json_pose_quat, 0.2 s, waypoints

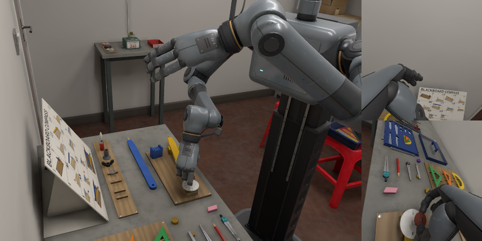R 444 -77 74, -12 -8 -99, 83 54 -14, 10, tips 17 27 108, 25 63 108, 6 44 65, -13 42 58. L 612 1 558, -10 -76 -64, -99 12 2, 96, tips 17 13 122, 29 -106 124, 6 -107 125, -18 -107 121. Camera 1057 527 791, -59 -64 -49, -76 65 6
{"right": {"position": [0.444, -0.077, 0.074], "rotation": [0.032, -0.473, -0.878, 0.065], "gripper": 0.010, "thumb": [0.017, 0.027, 0.108], "index": [0.025, 0.063, 0.108], "middle": [0.006, 0.044, 0.065], "ring": [-0.013, 0.042, 0.058]}, "left": {"position": [0.612, 0.001, 0.558], "rotation": [0.325, 0.602, -0.675, 0.277], "gripper": 0.096, "thumb": [0.017, 0.013, 0.122], "index": [0.029, -0.106, 0.124], "middle": [0.006, -0.107, 0.125], "ring": [-0.018, -0.107, 0.121]}}

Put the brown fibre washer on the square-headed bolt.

{"right": {"position": [0.444, -0.077, 0.069], "rotation": [0.032, -0.474, -0.878, 0.064], "gripper": 0.000, "thumb": [0.018, 0.030, 0.106], "index": [0.025, 0.060, 0.108]}, "left": {"position": [0.612, 0.000, 0.558]}}
